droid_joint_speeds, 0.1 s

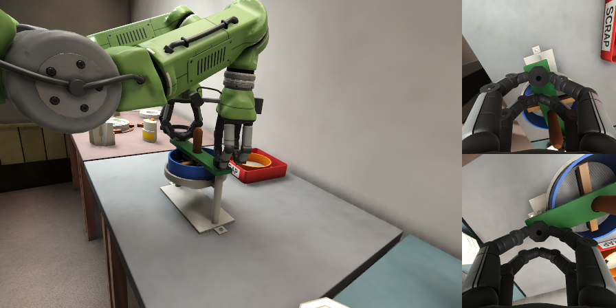R joints -13 -24 79 61 114 155 57, 450 -112 163, -1 0 -100, 34 94 0, 24, tips 18 -19 146, 18 20 146, -18 5 140, -18 -5 141. L joints -20 -33 88 57 122 147 -56, 422 72 164, 0 -1 -100, 96 -30 0, 24, tips 19 19 146, 18 -21 146, -18 -5 141, -18 5 140. Torso joints 805. Base. Camera 161 -502 355, 56 75 -34, 82 -56 11

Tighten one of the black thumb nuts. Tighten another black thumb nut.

[0.00, 0.00, 0.00, 0.00, 0.00, 0.00, 0.00, 0.93, 0.001, -0.152, 0.105, 0.000, 0.193, 0.159, 0.000, 0.121, 0.100, 0.000, -0.123, 0.102, 0.00, 0.00, 0.00, 0.00, 0.00, 0.00, 0.00, 0.93, 0.008, 0.158, 0.098, -0.005, -0.200, 0.165, 0.000, -0.124, 0.097, 0.000, 0.122, 0.097, 0.000, 0.000, 0.000, 0.00]
